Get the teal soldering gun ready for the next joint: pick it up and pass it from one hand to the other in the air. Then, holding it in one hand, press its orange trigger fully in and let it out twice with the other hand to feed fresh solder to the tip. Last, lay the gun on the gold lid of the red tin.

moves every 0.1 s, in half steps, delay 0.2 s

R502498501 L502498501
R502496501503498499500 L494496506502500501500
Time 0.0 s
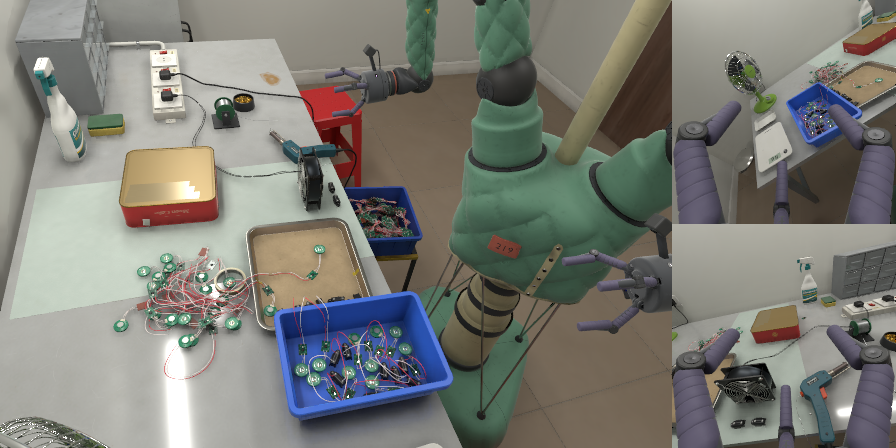C546 R511658518404513474471464589102e559565520 L604636352402518493494502600102e694545374

R501494503507496500500 L483492518504502500500
R501490505516492496500 L460486537510502499500
R499486509525486494500 L436478557517504499500
R498484511533482492500 L415472573523504497500
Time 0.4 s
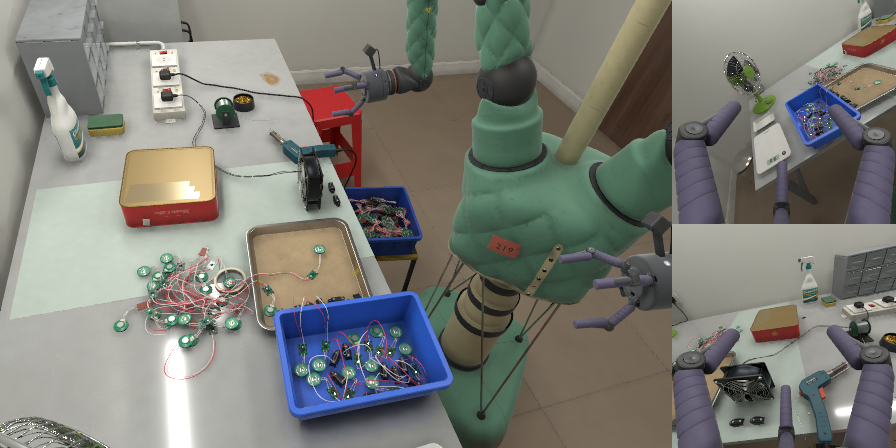C546 R511658518405515473469461587102e559563519 L601636354402518495494499600102e693545374

R497482512536478491500 L404470583525506496500
R498482511538478490500 L401468588527506497500
R497480512538478490500 L401468588527506497500
R498480511539478488500 L401468588527506497500
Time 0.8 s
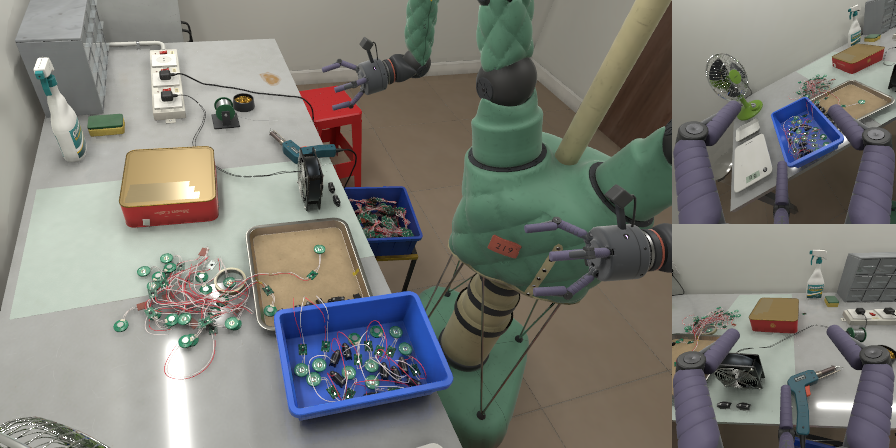C546 R510655520409526466458447573102e561556515 L585631367402521500497485599102e683541378

R500480512538478490500 L400468587527506497500
R499480513538478490500 L400468587527506497500
R499482513538478490460 L400468587527506497460
R499482513539478488460 L400466587527506497460
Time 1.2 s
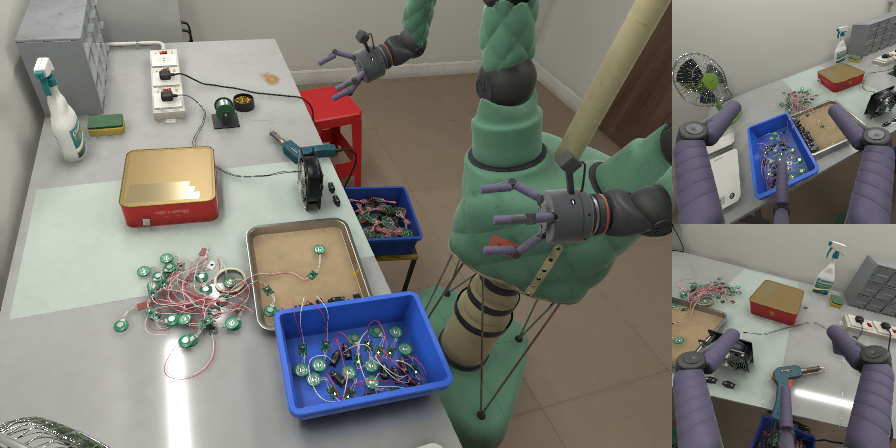C546 R510652522416539462446435553102e562549509 L567626382403522507500469595102e671538383

R499482513539478488460 L400466587526508499460
R499482513538478490500 L400466587526508499500
R499480513538478490500 L400466587526506499500
R499480513538478490460 L399466589527506497460
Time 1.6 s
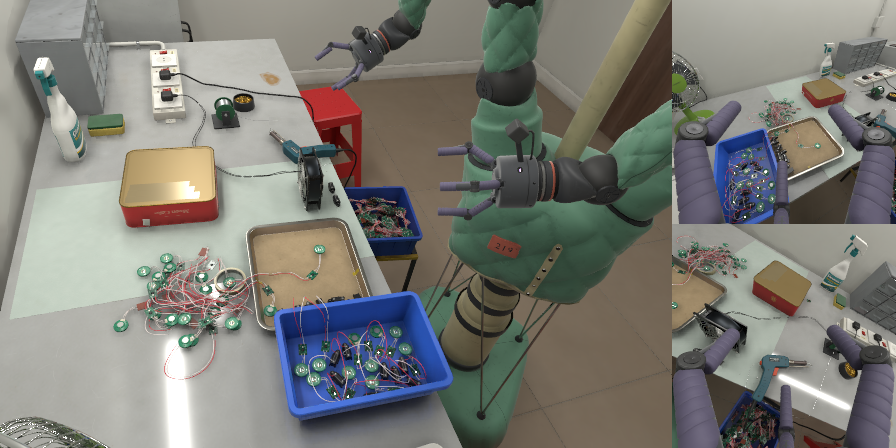C546 R509650524424553463436428529098e564543502 L549621396403521514503455589098e659537389

R499480513538478490500 L399466589527506497471
R499480513538478490500 L400466587527506497500
R499480513540478491500 L400466587527506497500
R499480513538478490500 L401468585527506497500
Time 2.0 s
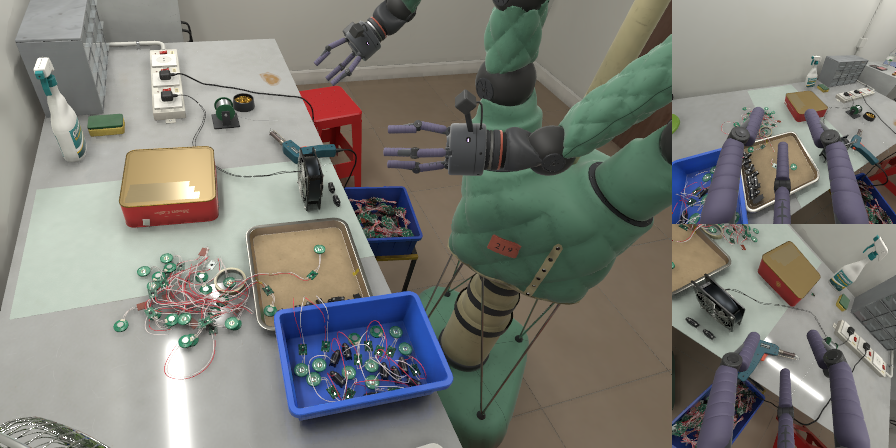C546 R508647526432565467430428503059e566539495 L531616411404520521505441581054e646538396

R499480513538478490500 L402466584527506497500
R501484514531482491500 L418470572522506499500
R501486510525486494500 L438476554517504499500
R503490506516492496500 L465484532
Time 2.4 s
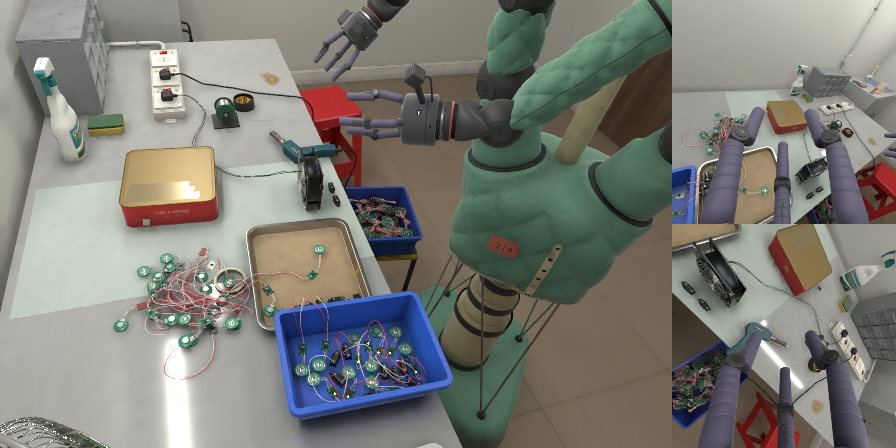C546 R508645528439575474428434479058e568535489 L514612425405519527506429571054e635540404

L484490516
L497494505502500501500
hold
hold
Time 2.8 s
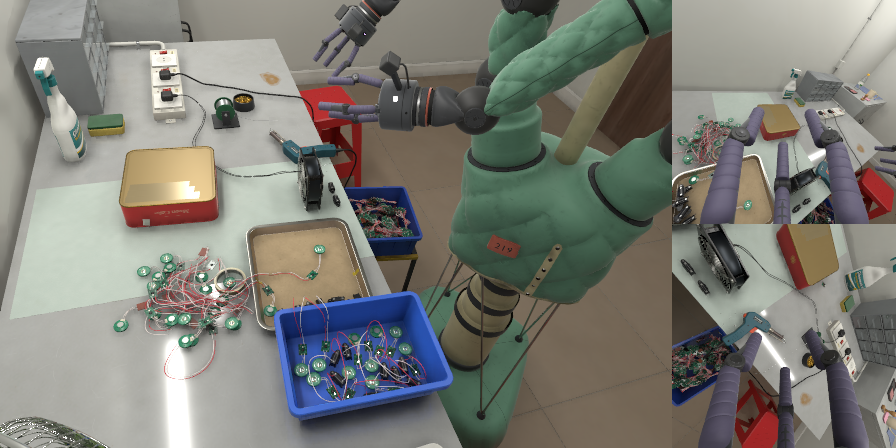C546 R508644529441578478428437472058e569534487 L509610429406518529507426567054e631541406

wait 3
R504494500 L505494499
hold
hold
L504494500
hold
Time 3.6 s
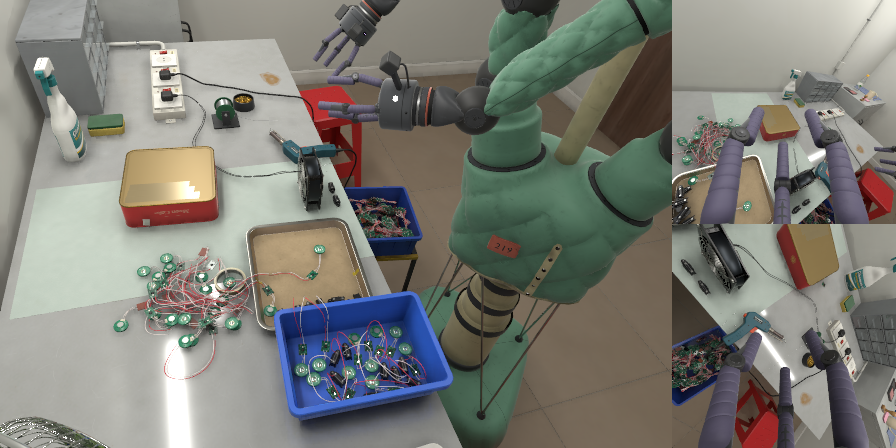C546 R508643529441578478428437472058e569534487 L509610429406517529507426567054e632541406

L503496502
hold
R503498502 L503498502
R503506502e497510505 L503506502e494508499
R503518502e498522503 L503516502e494518499
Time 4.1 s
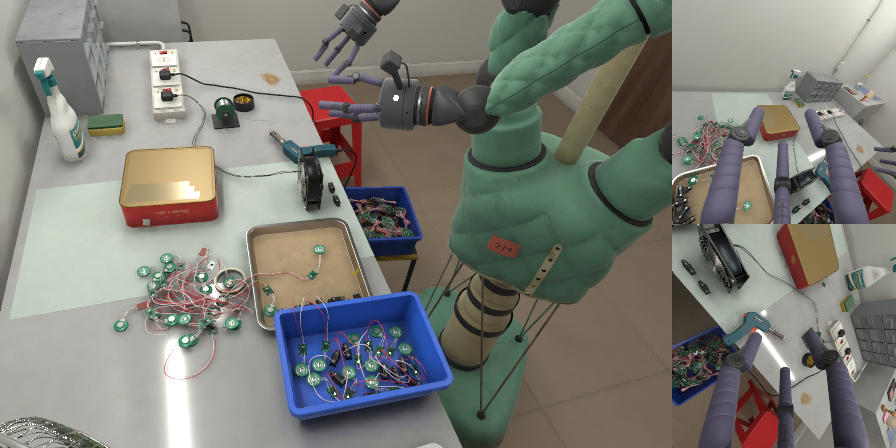C546 R508643529441578478428437472058e569534487 L509610429406517529507426567054e632541406

R503532499e498536503 L503532502e496534500
R503542499e499548502 L502542501e497548501
R503552499e498556503 L503552499e497558501
R504562500e496564507 L503562499e494564499
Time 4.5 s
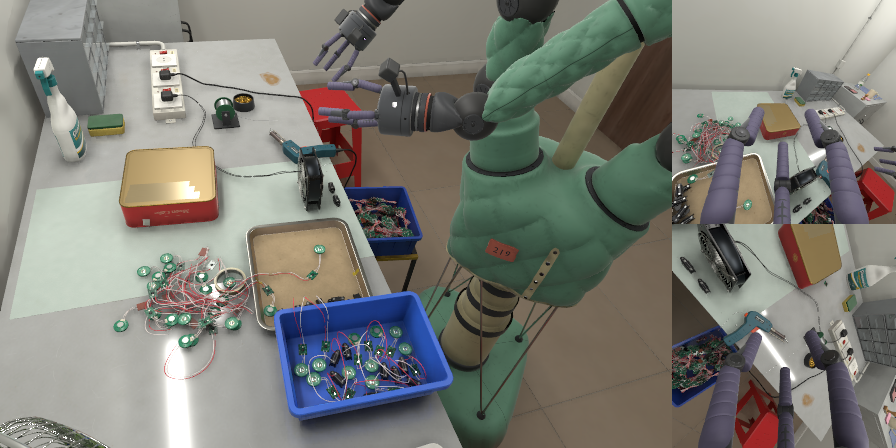C546 R508648529441578478427437472058e569538487 L509615429406518529507426567054e631545406

R502566501e495564509 L504566500e491564499
R502564501e495564509 L503564502e493564500
R502558501e497562505 L503558502e496560500
R504552500e499560502 L503552499e499560502
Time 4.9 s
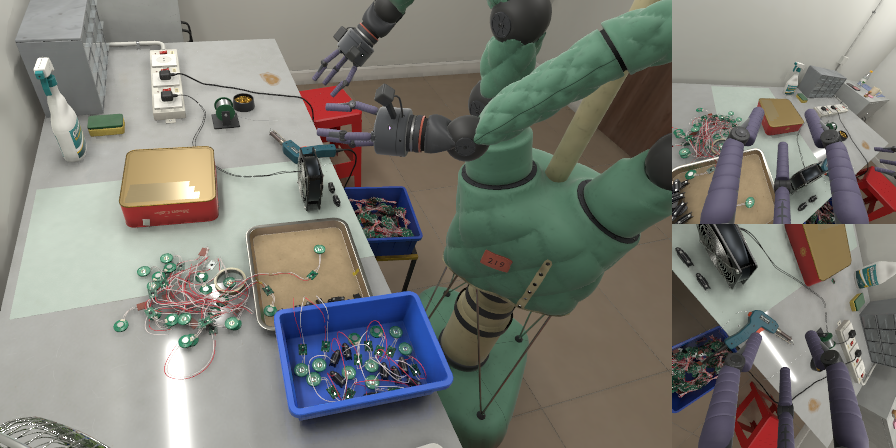C546 R508660529441578478427437472058e569549488 L509626429406517529507426567054e631556405

R504550500e499558502 L504550500e497558501
R504552500e499558502 L504552500e497558501
R502556501e497560505 L503556502e496560500
R502556501e498560503 L502556501e497560501
